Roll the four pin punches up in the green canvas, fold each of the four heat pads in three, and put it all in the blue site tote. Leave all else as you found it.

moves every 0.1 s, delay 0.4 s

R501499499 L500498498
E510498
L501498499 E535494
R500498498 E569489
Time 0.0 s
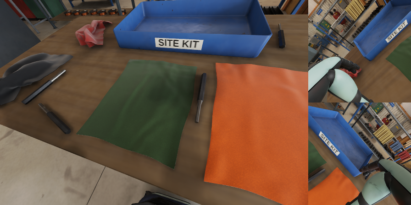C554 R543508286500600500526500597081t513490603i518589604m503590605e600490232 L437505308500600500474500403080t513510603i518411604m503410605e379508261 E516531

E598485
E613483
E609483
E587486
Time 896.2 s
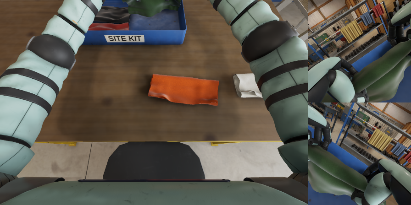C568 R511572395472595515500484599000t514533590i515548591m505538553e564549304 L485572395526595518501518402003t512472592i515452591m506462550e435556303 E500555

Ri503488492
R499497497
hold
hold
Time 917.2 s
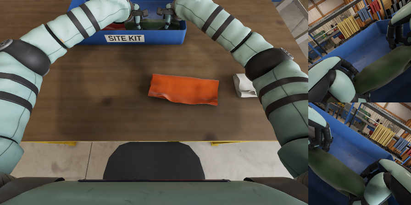C568 R511590382472595513502487599024t513514600i513564601m506537559e575562300 L485590382527595515501515401023t512486600i513435601m506464558e419556301 E500555

R500496502499500500500 L499497502t500497500
R500496502499500500500t500501500 L500496502499500500500
R500496501499500500500 L500496502
R501496501499500500500t501500500 L500497501499500500500
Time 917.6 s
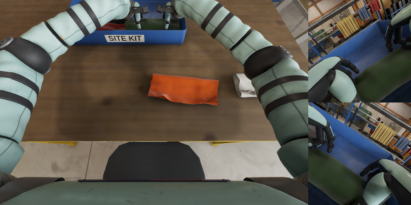C568 R511590384472595511501488599046t512499601i512578602m506536563e573561300 L485589383528595514501514401048t513503601i513421602m506463563e420555301 E500555

R500496502499500500500 L500497501
R500496502499500500500 L500496502499500500500
R500496501499500500500 L500496502498500501500
R500497501499500500500 L500496501
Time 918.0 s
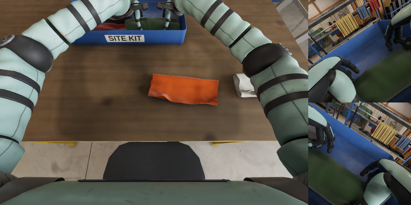C568 R511589385472596510501490600045t512500601i513578602m505536563e572560301 L485589385527595512501512401045t513500601i513421602m506463563e422554302 E500555

R500497501499500500500 L500496501499500500500
R500497500499500500500
hold
hold
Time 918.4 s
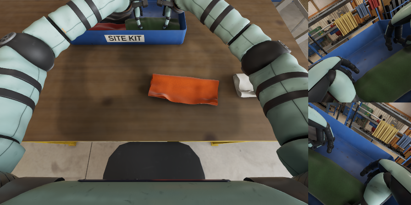C568 R511588386472596508501492600045t513500601i513578602m505536563e570558302 L485588386527596509501509400045t513500601i513421602m506463563e424553303 E500555

hold
hold
R501492499 L500492499500499500500
R501485499 L500485498
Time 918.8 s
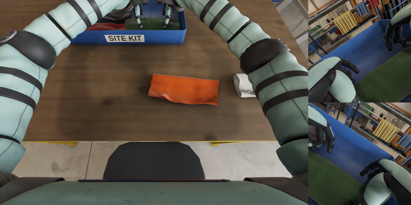C568 R511588387472596506501494600045t513500601i513578602m505536563e569557302 L485588387527596508501508400045t513500601i513421602m506463563e425553303 E500555

R500478497 L500479497
R500474495 L500474496
R501473494 L499473493
R501473491500500499500 L499474491500500501500
R501475489500500497500 L500475489500500503500
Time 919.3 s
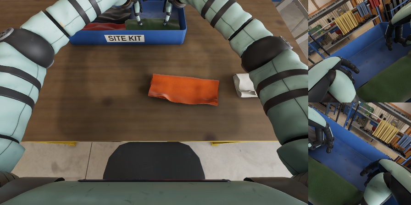C568 R511584387472596506501494600045t513500601i513578602m505537563e569556302 L485584387527596508502508400045t513500601i513421602m506463563e424551303 E500555

R503477487499499495500 L499478487499501505500
R506480483499498491500 L497480484498502508500
R507482481499498488500 L496481481497502511500
R508484479498499490500 L496484480497502510500
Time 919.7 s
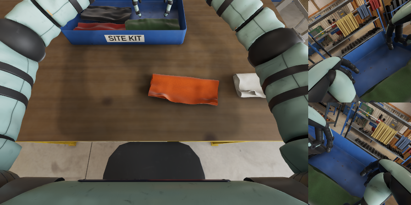C568 R511573384473596507501494600045t513500601i513578602m505537563e570551303 L485573384526596508502508400045t513500601i513421602m506463563e423546303 E500555

R508487478498499493500 L497488479497502507500e496487499
R508490477498499496500e513493497 L498490477
R508492476 L499492476498500501500
R506493478 L499493478
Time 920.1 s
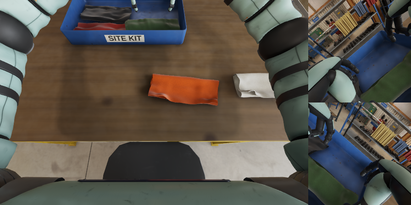C568 R514565377487599505498495600045t513500601i513578602m506537563e573546303 L483565377513599505499506400045t513500601i513421602m506463563e421540303 E500555

R505495480 L499495480
R504497484498500500500 L500497484
R503498489 L500498489
R501499494
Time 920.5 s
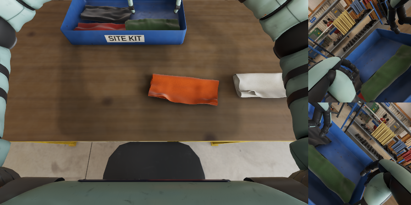C568 R518561368492600503497496600045t513500601i513578602m505537563e579543302 L482562368509600503497503400045t513500601i513421602m506463563e417535302 E500555

L500499498499500500500
hold
L500498498
L500498498
